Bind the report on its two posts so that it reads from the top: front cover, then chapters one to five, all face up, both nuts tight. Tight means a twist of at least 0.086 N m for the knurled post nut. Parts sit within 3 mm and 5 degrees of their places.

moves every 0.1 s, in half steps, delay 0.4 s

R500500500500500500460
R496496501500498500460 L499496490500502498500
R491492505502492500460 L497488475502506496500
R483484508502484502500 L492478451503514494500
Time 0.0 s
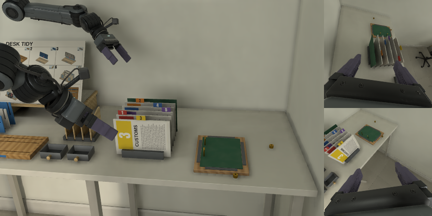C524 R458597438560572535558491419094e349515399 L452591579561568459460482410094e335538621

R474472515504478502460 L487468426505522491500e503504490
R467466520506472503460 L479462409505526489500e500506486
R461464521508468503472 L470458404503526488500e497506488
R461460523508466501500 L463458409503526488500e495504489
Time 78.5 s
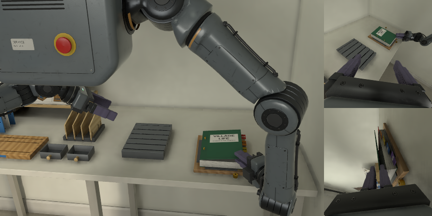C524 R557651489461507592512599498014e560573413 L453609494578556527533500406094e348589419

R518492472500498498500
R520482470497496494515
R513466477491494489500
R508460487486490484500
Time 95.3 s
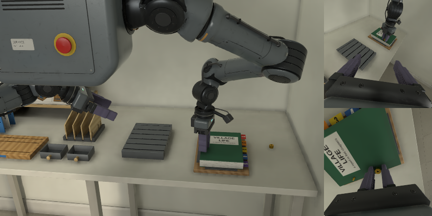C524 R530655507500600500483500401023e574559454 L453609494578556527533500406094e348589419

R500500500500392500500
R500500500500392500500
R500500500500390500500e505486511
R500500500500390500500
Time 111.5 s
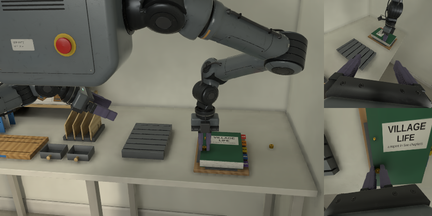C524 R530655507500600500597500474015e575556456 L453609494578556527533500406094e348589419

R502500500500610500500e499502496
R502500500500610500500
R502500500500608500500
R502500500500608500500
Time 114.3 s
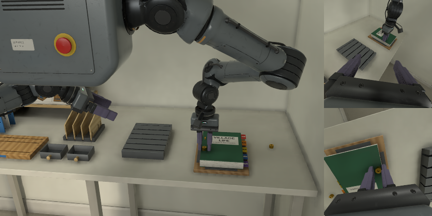C524 R530655507500600500400500499023e573562452 L453609494578556527533500406094e348589419

R500500500500392500500
R500500500500390500500
R500500500500390500500e505486511
R500498502500392500500
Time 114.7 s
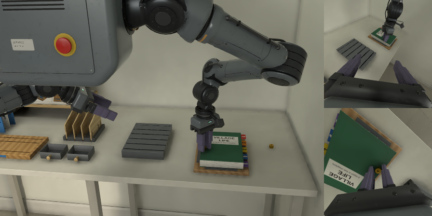C524 R530655507500600500434500425023e574560453 L453609494578556527533500406094e348589419

R500498500500392500500
R500500498500390500500
R500500500500390500500
R500500500502392500500
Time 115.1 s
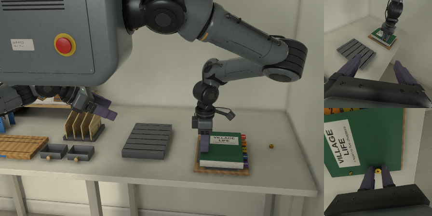C524 R530655507500600500511500401023e574558455 L453609494578556527533500406094e348589419

R500500500502392500500
R500500498500390500500
R500500502500390500500
R500500502500390500500
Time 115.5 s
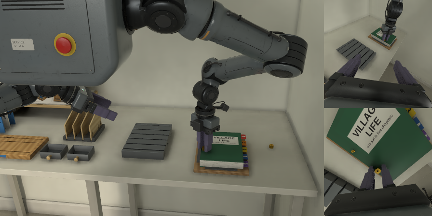C524 R530655507500600500581500442023e575556456 L453609494578556527533500406094e348589419

R500500500500392500500
R500500498500392500500
R500500498500390500500
R500500502500390500500e503486512
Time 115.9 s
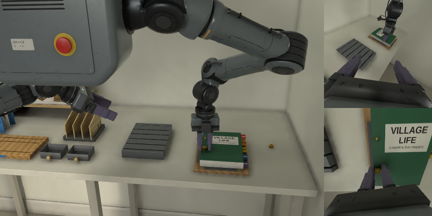C524 R530655507500600500598500522023e575554457 L453609494578556527533500406094e348589419

R500500500500400500487
R500500502500438500500
hold
hold
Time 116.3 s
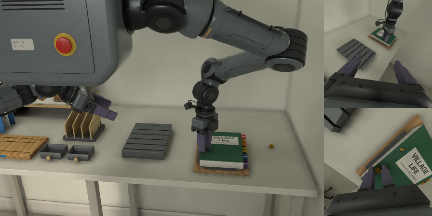C524 R530655507500600500549500587023e576552459 L453609494578556527533500406094e348589419

hold
hold
hold
R500500500500502500495
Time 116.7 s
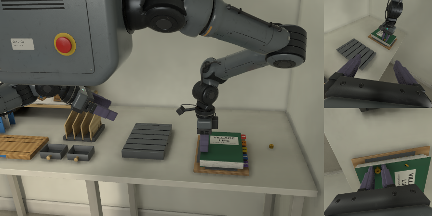C524 R530655507500600500514500599016e576552460 L453609494578556527533500406094e348588418

R500500500500500500504
R500500500500500500500
hold
R500500500500524500500
R500500500500566500500
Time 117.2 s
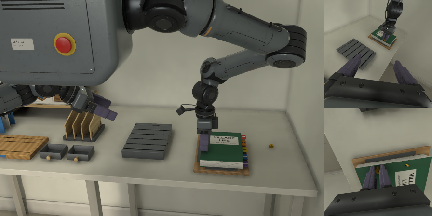C524 R530655507500600500514500599015e576552460 L453609494578556527533500406094e348588418

R500500500500596500500
R500500500500604500500
R500500500500604500500
R500500500500606500500
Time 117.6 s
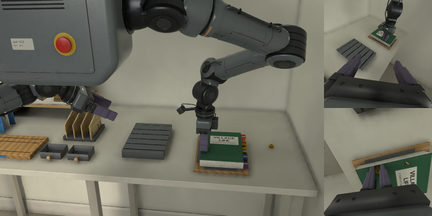C524 R530655507500600500537500593015e576552459 L453609494578556527533500406094e348589418

R500500500500606500500
R500500500500604500500
R500500500500604500500
R500500500500606500500
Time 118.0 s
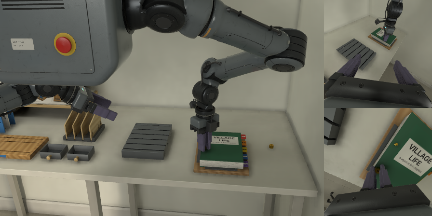C524 R530655507500600500593500538015e575554458 L453609494578556527533500406094e348589418

R500500500500606500500
R500498500500606500500
R500498500500606500500
R500500500500604500500e500502498
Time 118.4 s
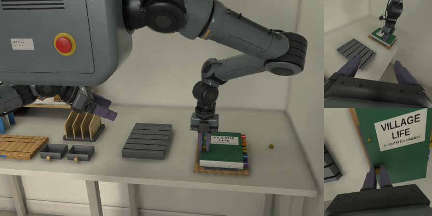C524 R530655507500600500591500460015e575556456 L453609494578556527533500406094e348589418

R502500500500604500500
R502500500500606500500
R502500500500606500500
R502500500500604500500
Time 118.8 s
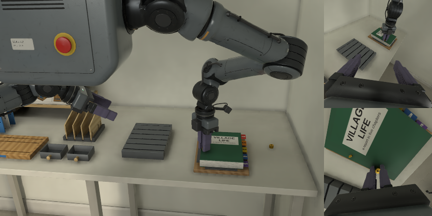C524 R530655507500600500534500406014e574557455 L453609494578556527533500406094e348589418

R502500500500604500500
R500500500500606500500
R500500500500606500500
R500500500500606500500
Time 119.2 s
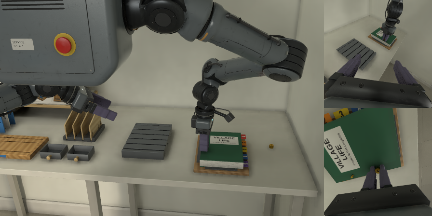C524 R530655507500600500456500410014e574559453 L452609494578556527533500406094e348589419

R500498500500606500500
R500498500500606500500
R500500500500582500500
R500500502500540500500
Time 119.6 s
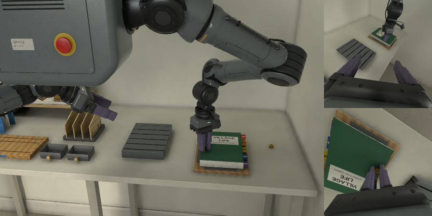C524 R530655507500600500405500469014e573562452 L453609494578556527533500406094e348589419

R502500500
hold
hold
R500500500500544500500
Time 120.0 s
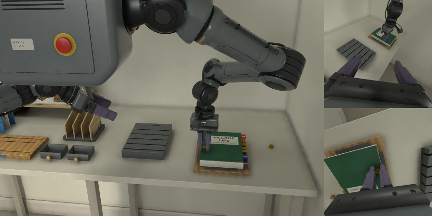C524 R530655507501600500403500526015e572564451 L453609494578556527533500406094e348589419

R500500500500580500500
R500500500500556500500
R500500500500520500500
hold
hold
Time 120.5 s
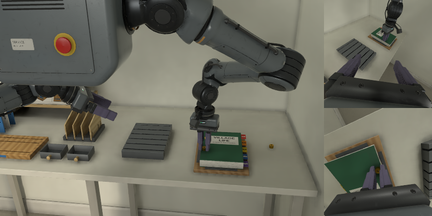C524 R530655507500600500412500547014e571565450 L453609494578556527533500406094e348589419

R500500500500516500500e504494502
R500500500500528500500
R500500500500520500500
hold
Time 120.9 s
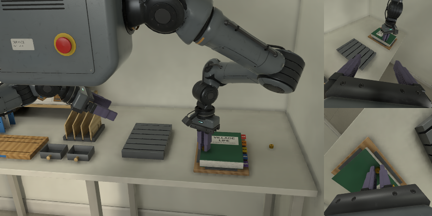C524 R530655507500600500421500561014e571565450 L453609494578556527533500406094e348589419

hold
R500500500500500500515
hold
hold
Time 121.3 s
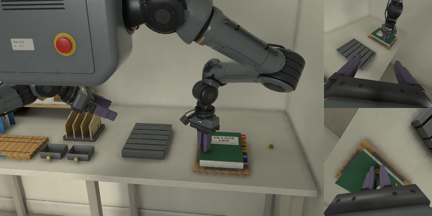C524 R530655507500600500429500571015e571564451 L453609494578556527533500406094e348589419

hold
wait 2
R500500500500494500500
R500500500500456500500
R502500500500416500500
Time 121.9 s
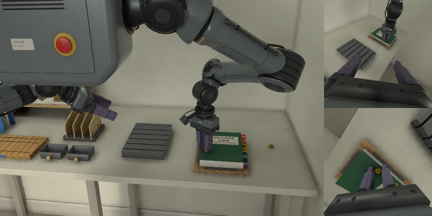C524 R530655507500600500429500571030e571564451 L453609494578556527533500406094e348589419

R502500500500398500500
R500500500500394500500
R498500500500394500500
R500500500500394500500
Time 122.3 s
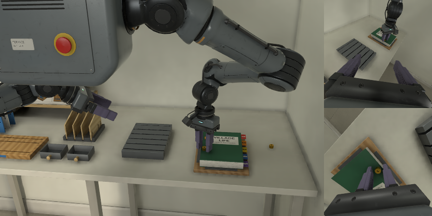C524 R530655507500600500410500544030e572564451 L453609494578556527533500406094e348589419

R500500500500396500500
R500498500500396500500
R500500500500394500500
R500500500500394500500
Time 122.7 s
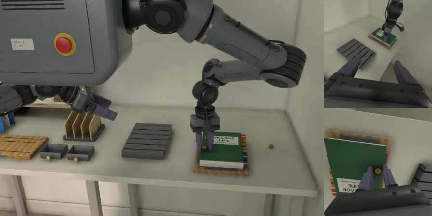C524 R530655507500600500406500465030e573561452 L453609494578556527533500406094e348589419

R500500500500394500500
R500500500500394500500
R500500500500396500500
R500500500500396500500
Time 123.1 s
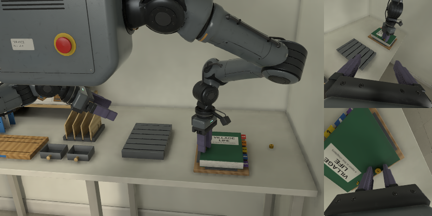C524 R530655507500600500460500408030e574559453 L453609494578556527533500406094e348589419

R500500500500394500500
R500498500500398500500
R500490500500424500500e507484507
R504482500500450500500
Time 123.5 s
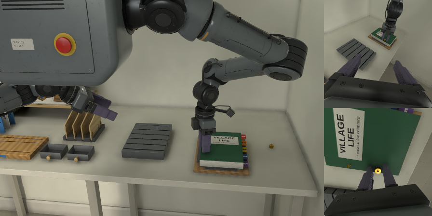C524 R530655507500600500539500408030e574558455 L453609494578556527533500406094e348589419

R519474506500460500500
R537472511500462500500
R565480516500462500500
R588492523500462500500
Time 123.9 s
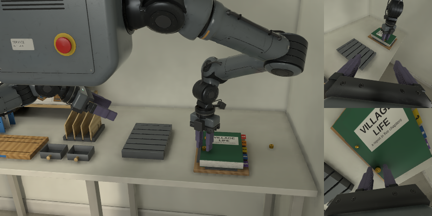C524 R530653507500600500584500446030e575555456 L453609494578556527533500406094e348589419

R600498526500462500500
R603500529500462500500
R603500529500462500500
R602500527502462500500
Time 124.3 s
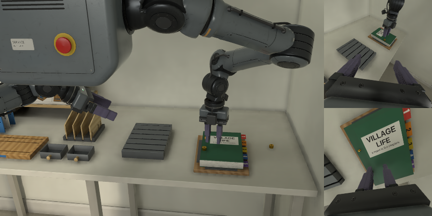C524 R544649511500600500596500472030e578549454 L453609494578556527533500406094e348589419

R602498527502462500500
R602500527500460500500
R594508526500460498500
R582520524500462498500
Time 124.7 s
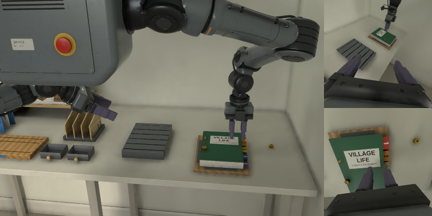C524 R566649517499600500600501501030e580545453 L453609494578556527533500406094e348589419

R568532518500462500500
R555538515500462500500
R539534511500460498500
R523522507502464498500
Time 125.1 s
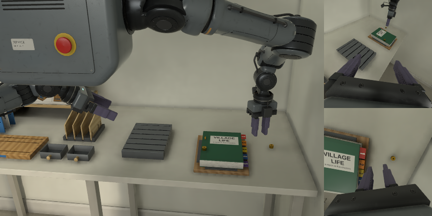C524 R587651523500600500595500531030e578546459 L453609494578556527533500406094e348589418

R512510503500478498500
hold
hold
hold
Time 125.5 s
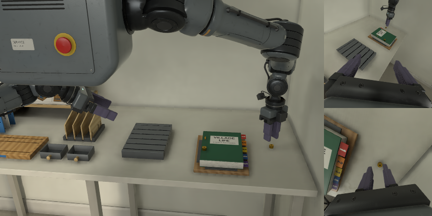C524 R596658525499600500582500557030e575550466 L453609494578556527533500406094e348589418

R500510498
R502520500
R500528502
R500532502
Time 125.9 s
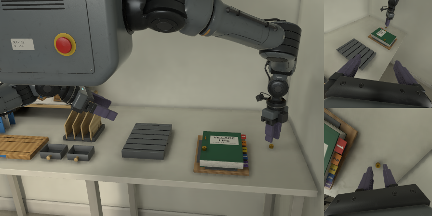C524 R597658526500600500581500559030e574550467 L453609494578556527533500406094e348589419

R500528500
R500518498
R500508500
hold
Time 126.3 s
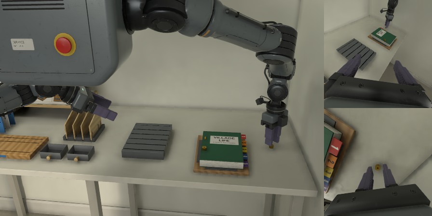C524 R597664526500600500581500559030e572553470 L453609494578556527533500406094e348589419

R500500500
hold
R500500500500500500480
hold
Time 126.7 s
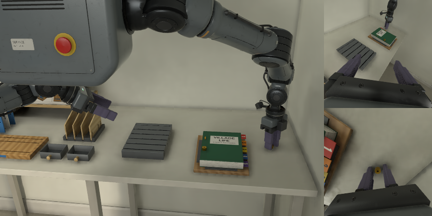C524 R597666526500600500581500559030e571555471 L453609494578556527533500406094e348589419

R500500500
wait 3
R500498500
R500488500500496500495
R498474500500490500500
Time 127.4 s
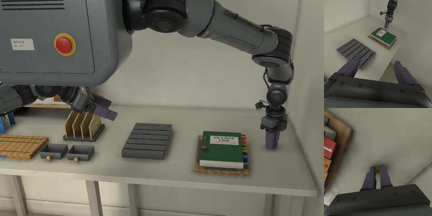C524 R597666526500600500581500559014e571555471 L453609494578556527533500406094e348589419

R490454501500482502500
R476442501500474502500
R447444502500468500500
R419454500500464500500
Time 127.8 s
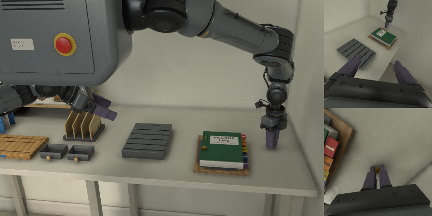C524 R597663526500600500579500562014e572553469 L453609494578556527533500406094e348589419

R403468502500462502500
R397480503500462502500
R391490505500462500500
R389496502500462500500
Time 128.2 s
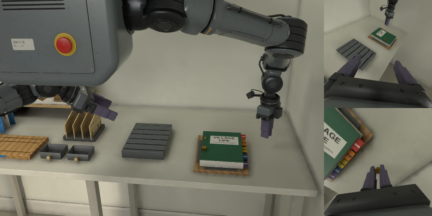C524 R585651526500600500562500579014e578546462 L453609494578556527533500406094e348589419

R387500502498462502500
R389500504498462502500
R393500505500462500500
R403504502500464500500e481514536
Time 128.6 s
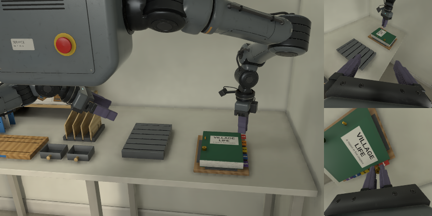C524 R562648526500600500536500593014e577546463 L453609494578556527533500406094e348589419

R431510502500468500500
R462514501500476500500
R482512500500486502500
R496508500
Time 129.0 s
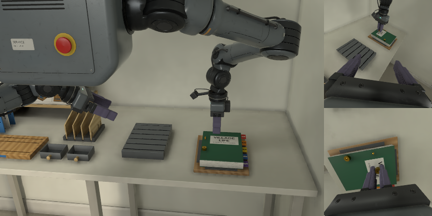C524 R538649527500600500508500600014e573549470 L453609494578556527533500406094e348589419

hold
R500500500
hold
hold
